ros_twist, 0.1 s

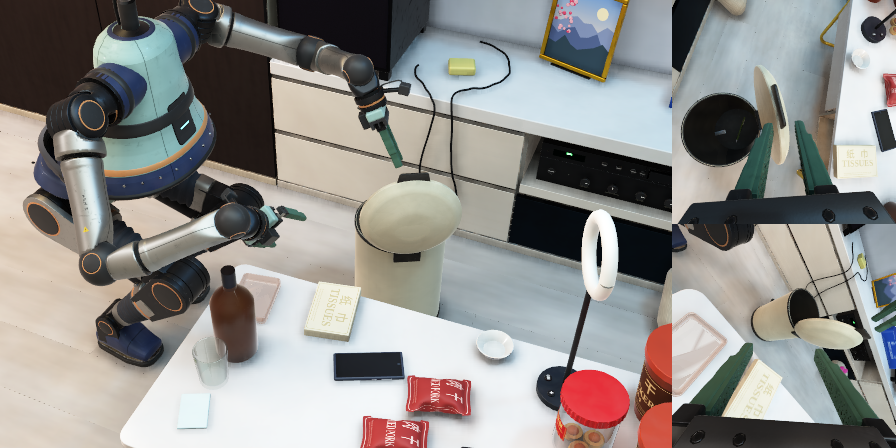R 449 -117 612, 10 74 -67, 58 50 64, 80. L 599 164 653, 47 -8 -88, 31 -92 25, 27. Camera 1120 -1350 1857, -31 69 -66, 92 40 -1

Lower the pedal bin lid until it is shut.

right_twist: {linear: {x: 0.000, y: 0.000, z: 0.000}, angular: {x: 0.00, y: 0.00, z: 0.00}}
right_gripper: {position: 0.080}
left_twist: {linear: {x: 0.042, y: 0.003, z: -0.084}, angular: {x: -0.04, y: -0.05, z: -0.01}}
left_gripper: {position: 0.026}
